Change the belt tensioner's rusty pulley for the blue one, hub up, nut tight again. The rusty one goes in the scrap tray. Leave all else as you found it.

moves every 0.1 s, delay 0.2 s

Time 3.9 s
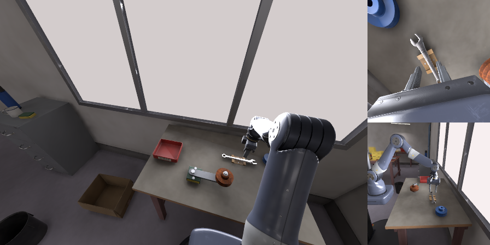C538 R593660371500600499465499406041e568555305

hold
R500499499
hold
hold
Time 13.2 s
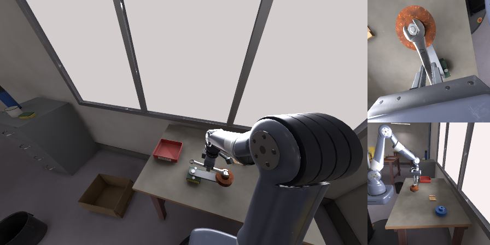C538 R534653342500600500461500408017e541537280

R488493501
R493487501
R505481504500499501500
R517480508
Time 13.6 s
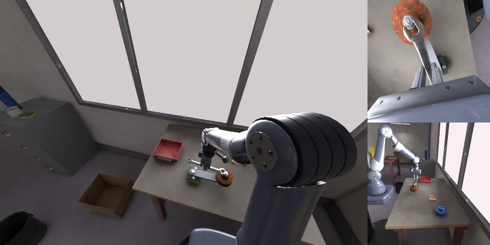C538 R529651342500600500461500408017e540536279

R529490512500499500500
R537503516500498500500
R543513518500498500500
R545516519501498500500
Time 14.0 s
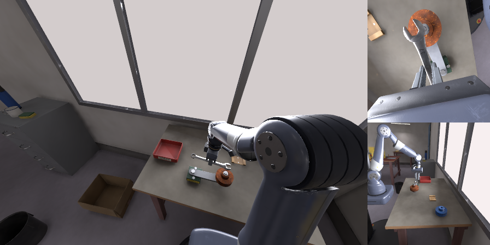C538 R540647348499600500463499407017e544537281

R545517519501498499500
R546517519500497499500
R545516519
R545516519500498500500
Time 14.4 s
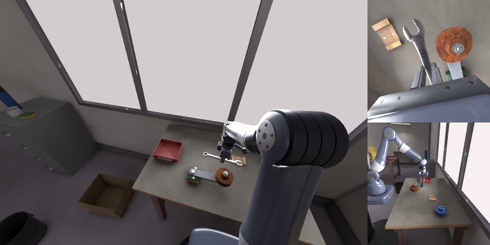C538 R560654356500600500467500406017e551542291

R546517519501498500500
R546518520501498500500
R543520519500498499500
R538523516500498499500
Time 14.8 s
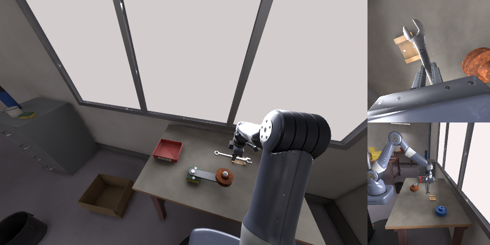C538 R579662365499600500470500405017e561550301

R526525510
R513524505501499500500
R505519502
R501511500
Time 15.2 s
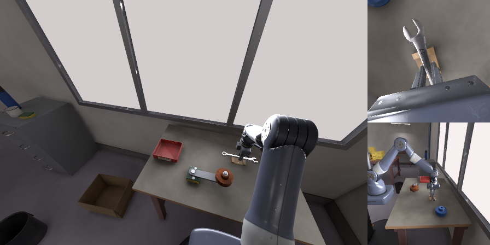C538 R591673370500600500472500404017e569559309

R499504499
R499501499500500500519
hold
hold
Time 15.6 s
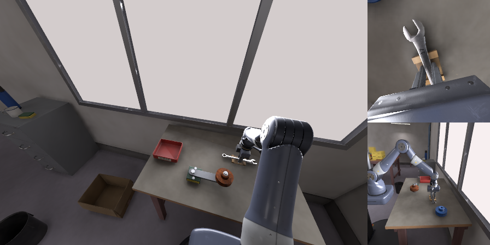C538 R592676370499600500472500404018e569561311

hold
hold
hold
R500489499
R499478498500503500500
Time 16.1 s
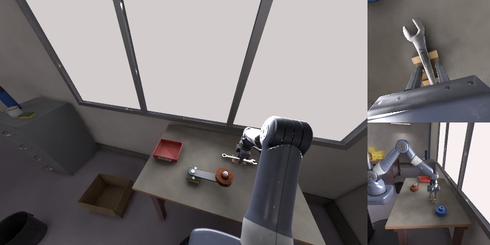C538 R591677370500600500472500404036e569561311

R495471494500517499500
R489471489500533499500
R486475485500543500500
R485481484500547500500
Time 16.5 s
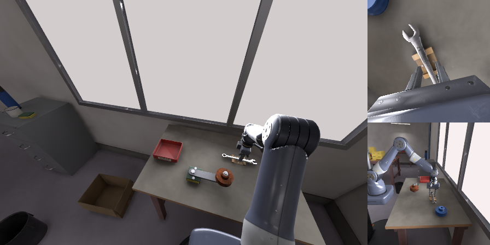C538 R589666368500600500449500414036e566555305

R484484484500550500500
R484486484500550500500
R485488484500550500500
R485488484500549500500
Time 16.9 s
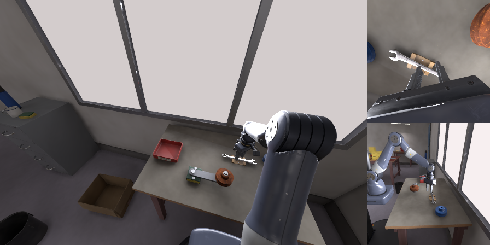C538 R582659362500600500405500470036e562548298

R484488484500550500500
R484488484500550500497
R484488483500550500500
R484488484500550500500
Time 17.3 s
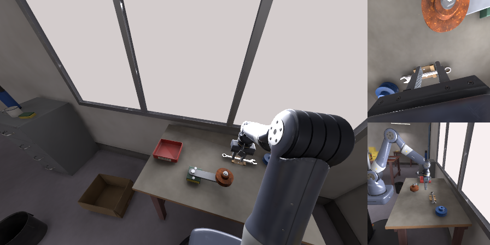C538 R576654355500600500410500543035e557542290

R485489484500549500500
R485489484500550500500
R485488484500550500500
R485488484500549500500
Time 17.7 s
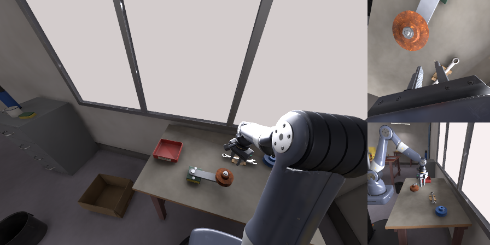C538 R569649348501600500463500593033e553538282

R484488484500550500500
R484489485500550500500
R485490484500549500500
R485491484500549500500
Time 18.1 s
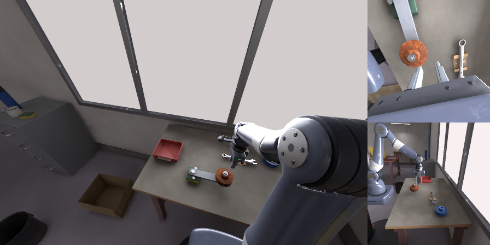C538 R562644342501600500535500594033e550535274

R486494485500546500500
R488497488500541500500
R492502491500529500500
R495507494500518500500
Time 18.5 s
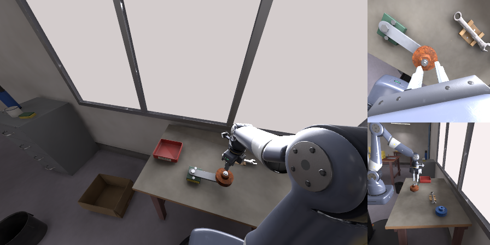C538 R556641336500600500586500551033e548533267

R497506497500509500500
hold
hold
hold
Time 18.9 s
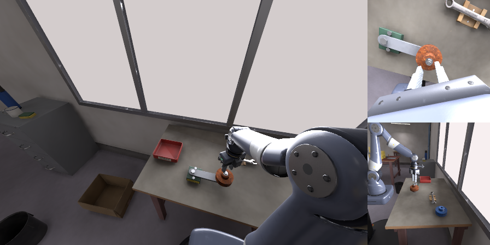C538 R554643334500600500594500535033e547533267

hold
hold
R501500500
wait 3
R501505499
R501512499500501500500
R501516498
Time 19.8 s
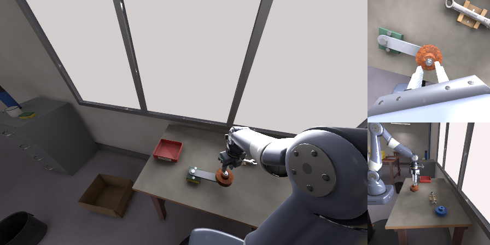C538 R554643334500600500594500535033e547533268

R501515499
R501512499
R501508499
hold
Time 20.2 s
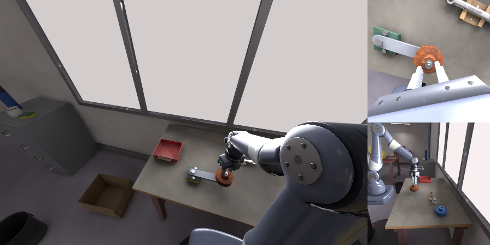C538 R554650334500600500594500534033e548534272

hold
R500500500500500500467
hold
hold
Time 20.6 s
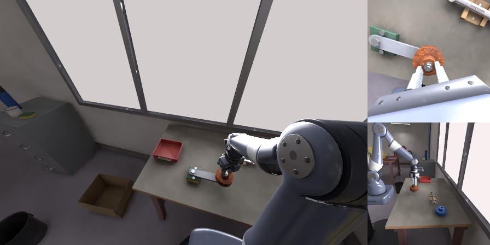C538 R555651334500600500594500534033e548534273

hold
R501499499
hold
hold
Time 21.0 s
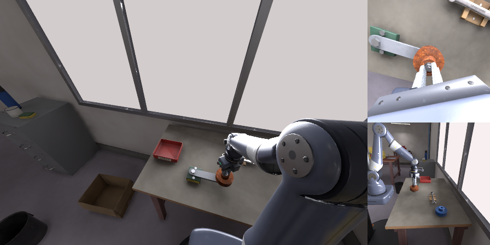C538 R554652334500600500594500534016e548534273

hold
R501499499500489500500
R501499499500476501500
R501499499500461501500
R501499499500451501500
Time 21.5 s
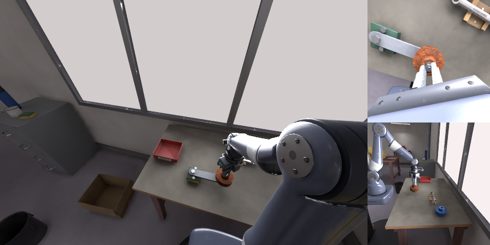C538 R554652334500600500587500550016e548534273

R501499499500445500500
R501499499500445500500
R501499499500445501500
R501499499500445501500
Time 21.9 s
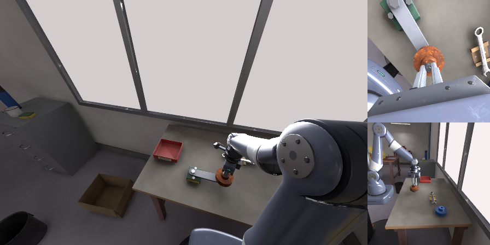C538 R555652334500600500527500596016e548534273

R501499499500444500500
R501499499500445500500
R501499499500444500500
R501499499500445500500
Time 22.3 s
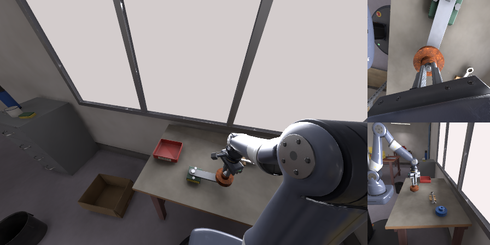C538 R555652334500600500449500586016e548534273

R501499499500444500500
R501499499499444500500
R501499499499445500500
R501499499500445501500
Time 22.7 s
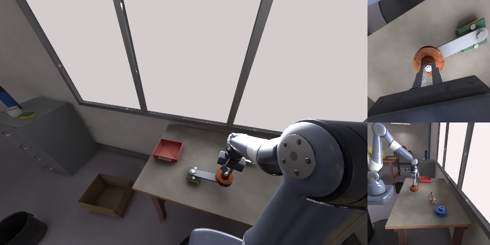C538 R554651334500600500402500521016e548534273

R501499499500445501500
R501499499500444500500
R501499499500445500500
R501499499500444500500
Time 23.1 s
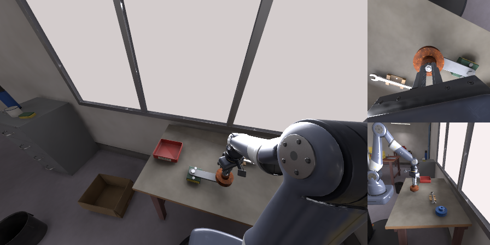C538 R554651334500600500418500443016e548534273

R501499499500445500500
R501499499500444500500
R501499499500444500500
R501499499500444500500
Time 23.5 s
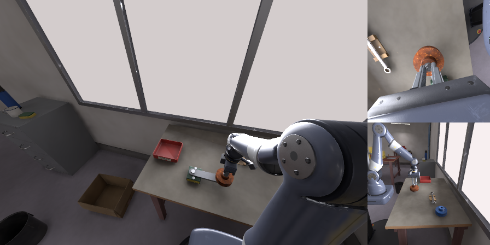C538 R554651334500600500486500401016e548534273

R501499499500445500500
R501499499500447500500
R501499499500457500500
R501499499499468500500
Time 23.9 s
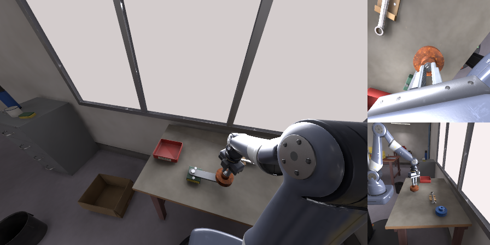C538 R554651334500600500562500422016e548534272

R501499499499482500500
hold
R501499499500499500500
hold
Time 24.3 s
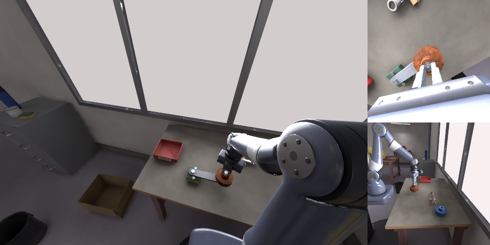C538 R554651334500600500583500444016e548534273

R501499499500500500511
hold
hold
hold
R500500500500502500500
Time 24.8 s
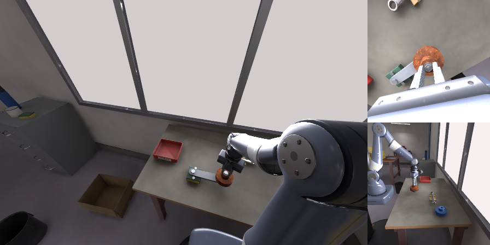C538 R555651334500600500583500444027e548534272

R500500500500511500500
R501500500500523500500
R501500499500537500500
R500499499500549500500
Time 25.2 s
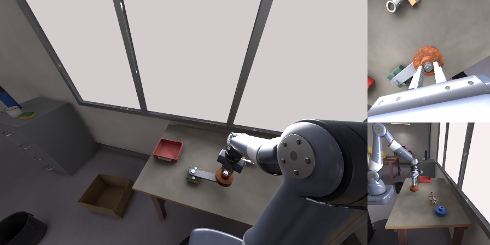C538 R554651334500600500576500435027e548534273

R500499499500553500500
R500500500500553500500
R500500500500554499500
R500499500500554499500
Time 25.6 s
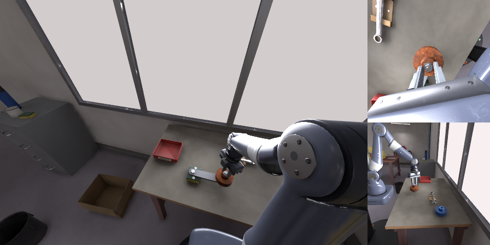C538 R555651334500600500515500401027e548534273

R501499499500554500500
R501500499500554500500
R500500499500554500500
R500500500500553500500
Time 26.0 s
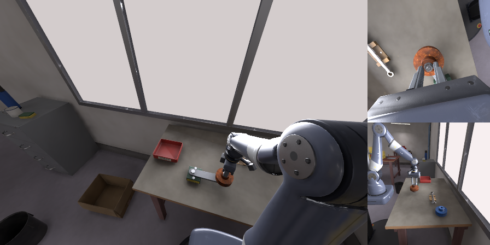C538 R555651334500600500439500421027e548534273

R501499500500554499500
R501500499500553499500
R500500499500553500500
R500499499500554500500
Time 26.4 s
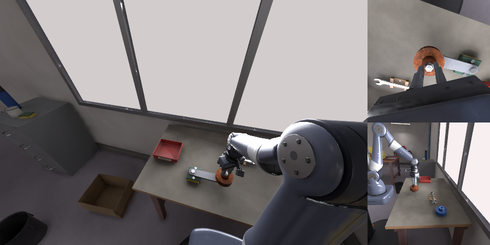C538 R555651334500600500401500490027e548534273

R500499500500554500500
R500500500501554500500
R501500500500554499500
R501499499500553499500
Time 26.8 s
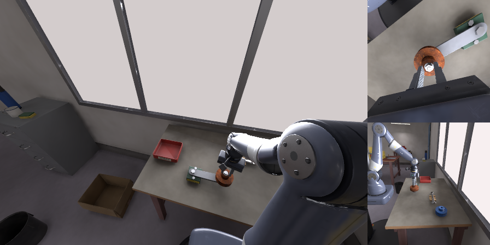C538 R554651334500600500423500564027e548534273

R500500499500554500500
R500500499500554500500
R501500500500554500500
R500499500500553499500
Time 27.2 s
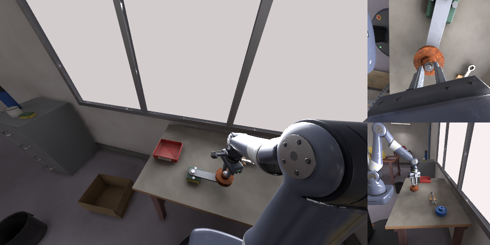C538 R555651334500600500494500600027e548534273

R500499499500553499500
R500500499501552500500
R501500499501543500500
R501499500500531500500
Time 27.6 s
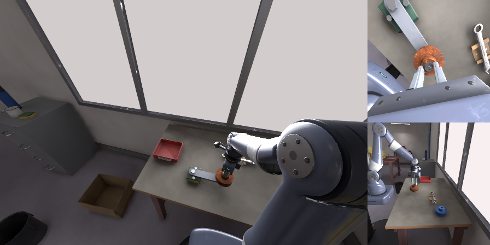C538 R554651334500600500567500574027e548534273

R500499500500516500500
R500500499500505500500
R500500499
hold
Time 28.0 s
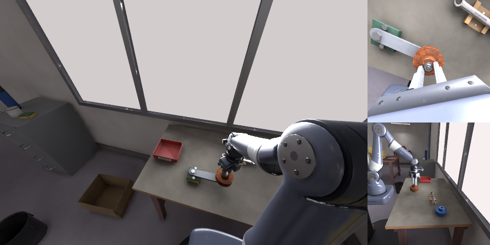C538 R555651334500600500590500544027e548534273

R500500500500500500473
hold
hold
hold
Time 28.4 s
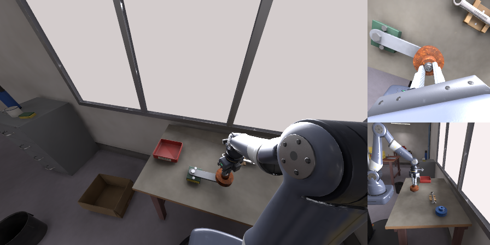C538 R554651334500600500590500543017e548534273

R501499499500498500500
R501499499500489500500
R501499499500477500500
R501499499500463500500
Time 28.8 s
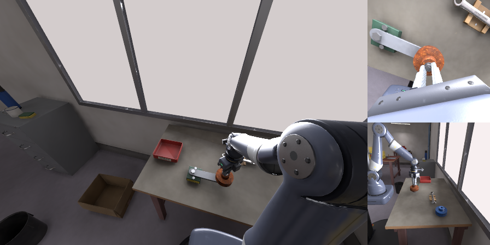C538 R554651334500600500587500549016e548534273

R501499499500452500500
R501499499500447500500
R501499499500446501500
R501499499500445501500
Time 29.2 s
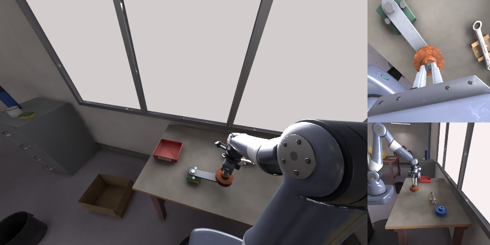C538 R555651334500600500539500592016e548534272

R501499499500446500500
R501499499500447500500
R501499499500446500500
R501499499500446500500
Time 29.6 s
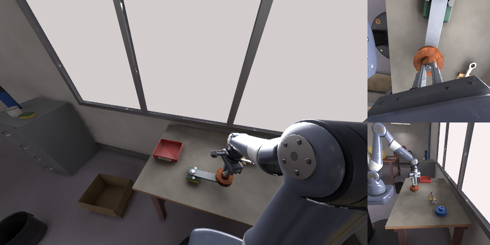C538 R555651334500600500460500592016e548534272

R501499499500446500500
R501499499499446500500
R501499499499446500500
R501499499500446500500
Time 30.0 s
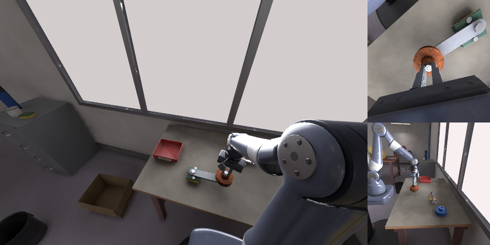C538 R555651334500600500406500535016e548534272

R501499499500446501500
R501499499500446501500
R501499499500447500500
R501499499500447500500
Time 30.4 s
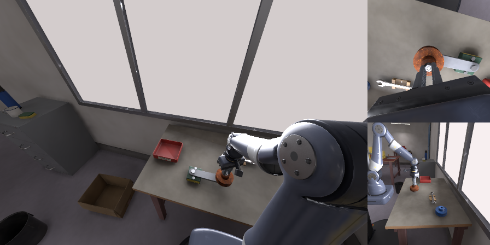C538 R554651334500600500410500456016e548534272

R501499499500446500500
R501499499500446500500
R501499499500446500500
R501499499500447500500
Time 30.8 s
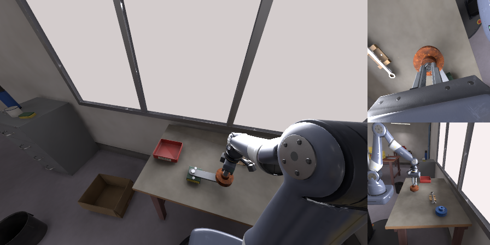C538 R554651334500600500469500405016e548534272

R502499499500446500500
R502499499500446500500
R501499499500448500500
R501499499500457500500
